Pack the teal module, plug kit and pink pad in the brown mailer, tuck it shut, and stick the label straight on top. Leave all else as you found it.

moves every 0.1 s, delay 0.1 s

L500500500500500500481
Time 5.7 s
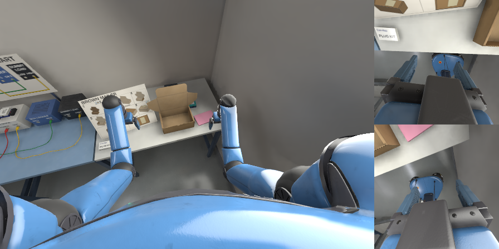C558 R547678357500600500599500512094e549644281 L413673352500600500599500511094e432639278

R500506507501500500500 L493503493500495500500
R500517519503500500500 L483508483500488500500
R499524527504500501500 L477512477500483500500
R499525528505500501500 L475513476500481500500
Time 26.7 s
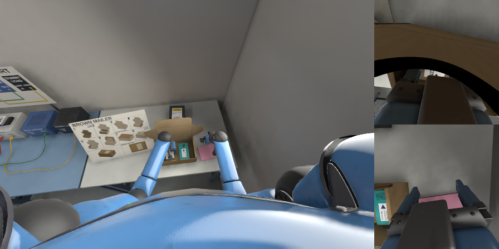C558 R534710352489590542597500524094e551649248 L468716330500600500599500512068e447648253

R501519494 L494453496
R502510489499500500500 L478466496502500500500
R504503483498500499500 L462481495504500501500
R506500475495500498500 L453492494505500501500
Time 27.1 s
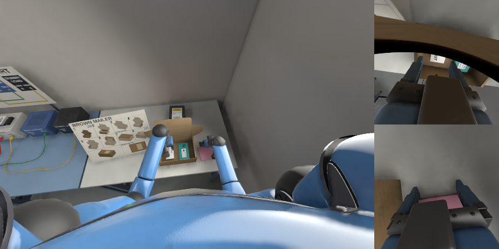C558 R534720349489590542597500524094e550649247 L464697328500600502599500512068e446648250

R508500469493501498500 L450497494505500501500
R511500468492505498500 L449498495505500501500
R513501469491510498500 L449498495506500502500
R513502472492512499500 L450499495506500502500
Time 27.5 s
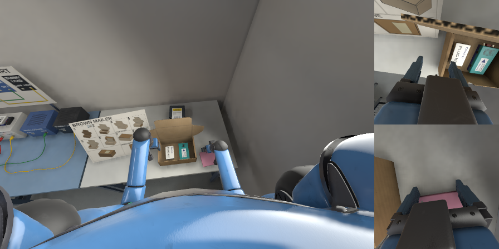C558 R538719337493594534598500521094e552648240 L443695326500600510599499512068e443649242

R512501475493513499500 L454499496505500501500
R509501476493512499500 L471499497503500501500
R507499479494509500500
R504489488497505500500 L499500500
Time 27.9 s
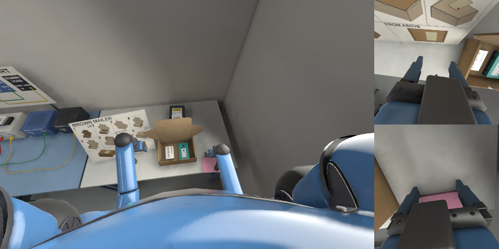C558 R543720327499597525600500505094e552648234 L425694325499599516599499512068e443649238

R502479498499502500500
R500476502
R500477503
R500485501
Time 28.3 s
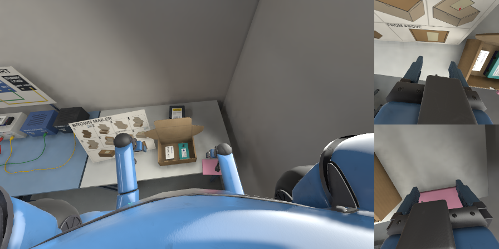C558 R544713323500598521600500498094e552647231 L425694324498599517599500511068e443649238

hold
hold
hold
B496501500
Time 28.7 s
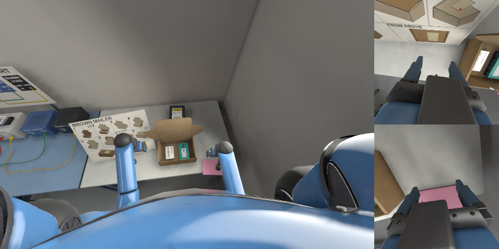C558 R544709323500598521600500498094e552647231 L425694324498599517599500511068e443649238

B485502500
B470504499
B457506499
B449508499
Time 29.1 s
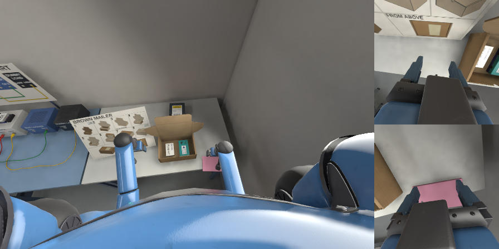C559 R544709321500598520600500498094e552647230 L425695323498599516599500512068e443649237

B446508499
B450507499
B459506500
R500502506 B473504500
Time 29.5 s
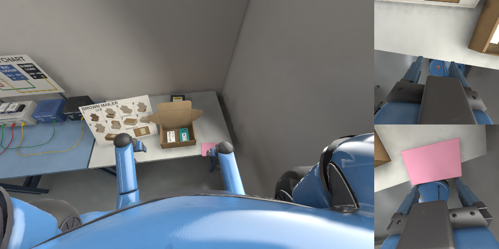C558 R544708324500598521600500498094e553647237 L425694326498598518599500511068e444649243

B488502500
hold
hold
hold
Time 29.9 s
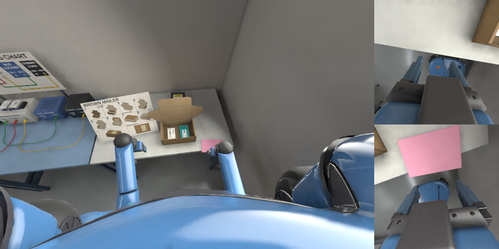C558 R544709323500598521600500498094e552647231 L425694324498599517599500511068e443649237

hold
hold
hold
hold
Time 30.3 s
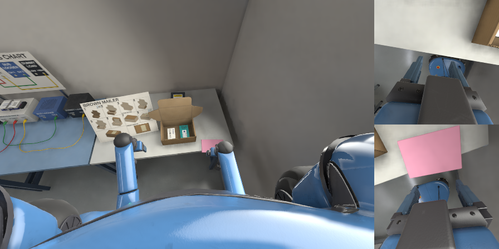C558 R544709323500598521600500498094e552647232 L425694325498599517599500512068e443649238

hold
hold
R501500501502494496461
R501500501505488492500
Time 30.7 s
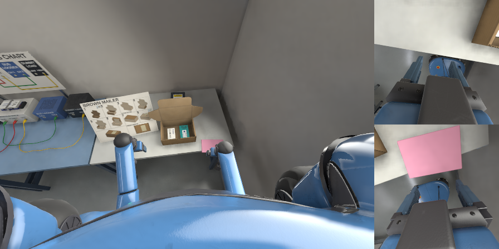C558 R544709323501598521600499499094e552647231 L425694324498599517599500512068e443649237

R501500501506486491500
R501500502506486492500
R501500503506486492500
R501500503505486491500
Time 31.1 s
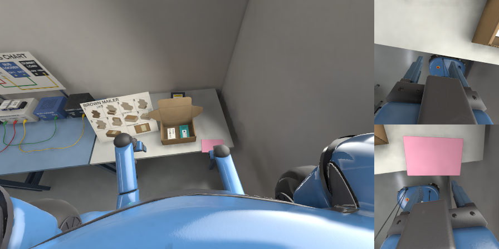C558 R545709324508595530597486520065e554646229 L425694325498599517599500512068e443649238

R501500503505486491500
R501500503506486491500
R501500502506486491500
R500500502506486491500
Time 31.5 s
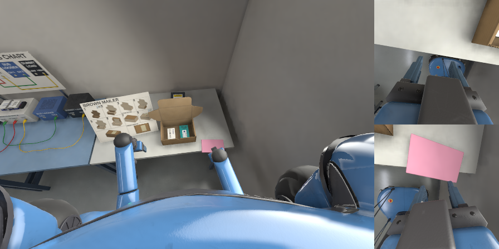C558 R545709325513590540588470538055e557645225 L425694324498599517599500512068e443649237

R500500502506486492500
R500500503505486492500
R500500503505487491500
R500500503506487491500
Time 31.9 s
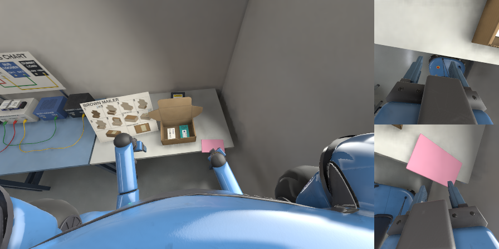C558 R545709327515585551573456552055e559644222 L425694324498599517599500512068e443649238

R500500502506486491500
R500499502506486491500
R499499502506486492500
R499500503505486492500
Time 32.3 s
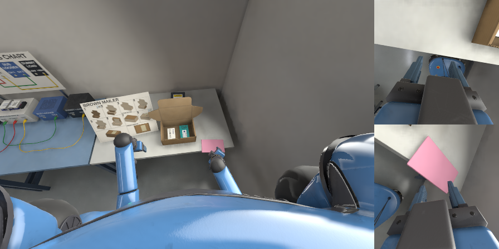C558 R545709328515578561554442561055e561643219 L425694324498599517599500512068e443649238

R499501503505486491500
R499501503506486491500
R499501502506486491500
R499501502506486492500
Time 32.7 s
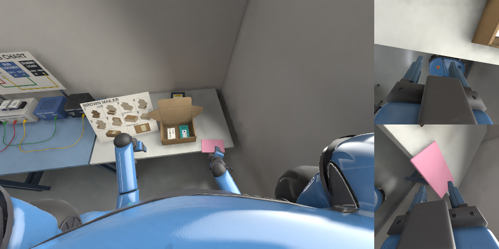C558 R544710329510571570531431565055e562642216 L425694324498599517599500512068e443649238

R499502503506486492500
R499505503505487491500
R499513505504489492500
R499519507504491495500
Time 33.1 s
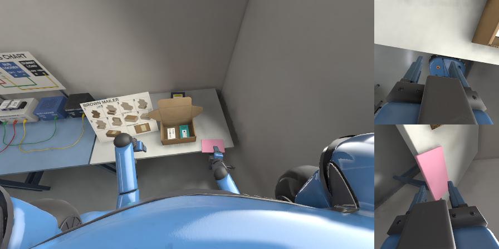C558 R544712330504564577508423563055e560641215 L425694324498599517599500512068e443649238

R500514505502494497500
hold
R500500499500500500500
hold
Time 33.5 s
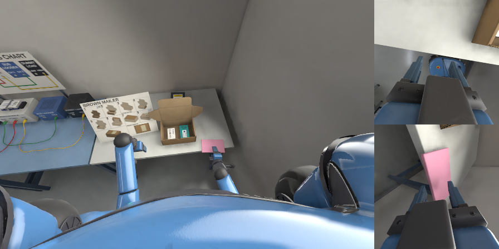C558 R544716332501562579500421562055e557642217 L425694324498599517599500512068e443649237

hold
hold
hold
R500505509
R501509517500500500485
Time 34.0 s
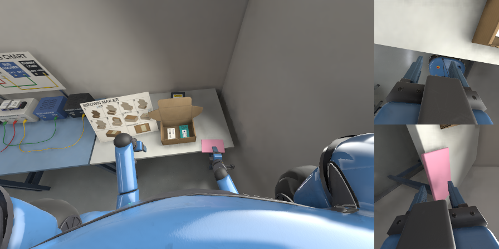C558 R544716332501562579501421562055e557642217 L425694324498599517599500512068e443649238

R501507520
R501501517
R500490511
R500481507500500500460
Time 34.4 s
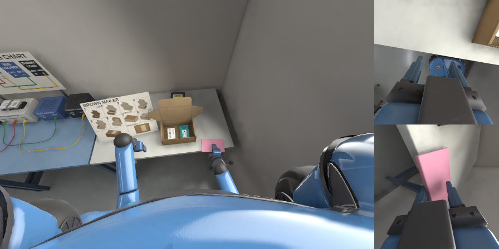C558 R544719339501562579501421562041e555645223 L425694324498599517599500512068e443649237

R500476507
R500478504
R500487503
R500498500
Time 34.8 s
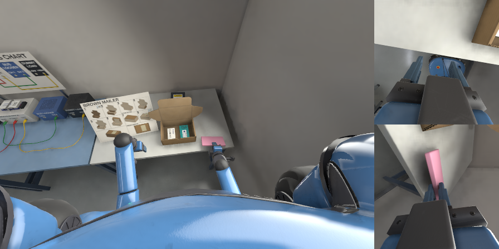C558 R544710342501561579501421561013e554644222 L425694324498599517599500512068e443649238

hold
hold
R500484498
R499465499
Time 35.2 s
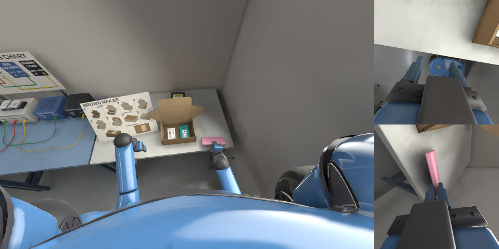C558 R544708343501561579501421561011e555644222 L425694324498599517599500512068e443649238

R493454502499500500500
R488453504498499500500
R482454507497499500500
R476457510497499500500
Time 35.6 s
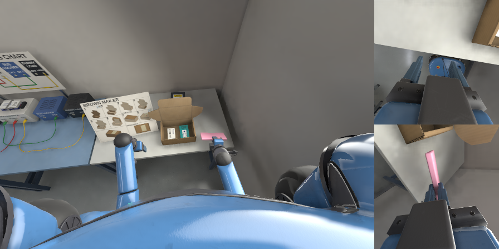C558 R541688344501563577500423563011e556643220 L425694324498599517599500512068e443649238

R467467514496498500500
R459478517495497500500
R454489519494497500500
R451498519493497500500
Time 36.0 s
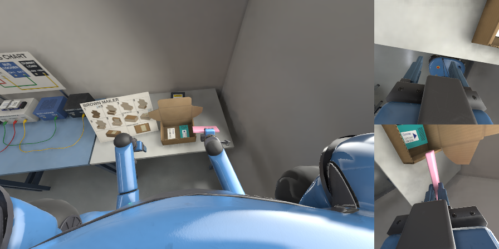C558 R525675350499568573498427568011e558647232 L425694324498599517599500512068e443649238

R450502519493497500500
R451503519493497500500
R451503518493496500500
R451502518493496500500
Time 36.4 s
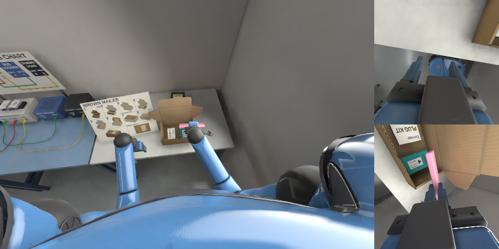C558 R503676358496576565495434575011e550649252 L425694324498599517599500512068e443649238

R451502519493497500500
R455502517493497500500
R473501510
R491500503
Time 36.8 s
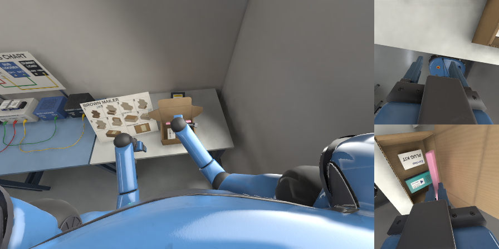C558 R485677365494581558491442581011e536646269 L425694324498599517599500512068e443649237

hold
hold
hold
hold
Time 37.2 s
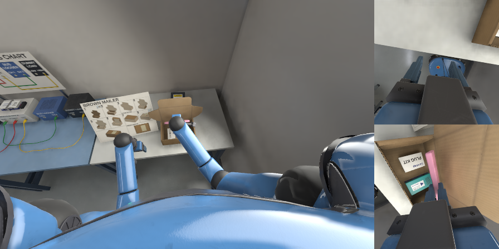C558 R483677366493582557491442581011e534646271 L425694324498599517599500511068e443649238

R499516504
R498533507
R498539507500499500500
R498536506500499500540
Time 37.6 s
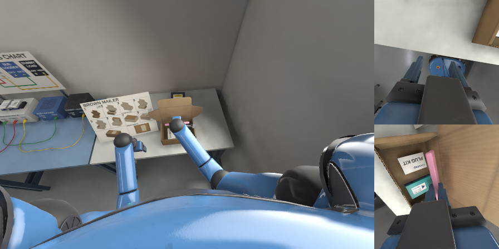C558 R482687368494582557490443581011e535646271 L425694324498599517599500512068e444649237

R499525504500500500540
R500513502500500500540
R500504501500500500540
R500502500500500500540
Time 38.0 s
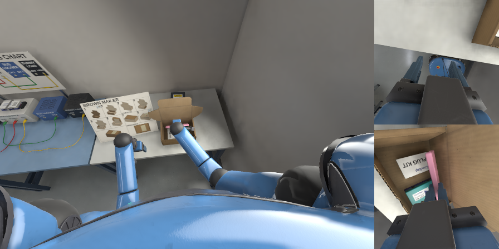C558 R482696370494582557490443581015e534645273 L425694324498599517599500512068e443649238

R500500501500500501540
R500500500500500501539
hold
hold
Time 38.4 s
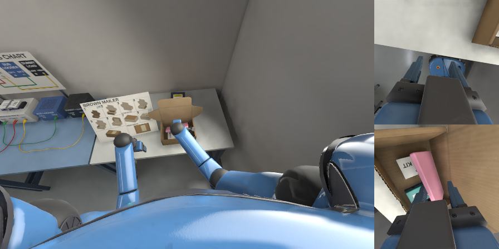C558 R482696370493582557491443581061e534645273 L425694324498599517599500512068e443649237

hold
hold
hold
hold
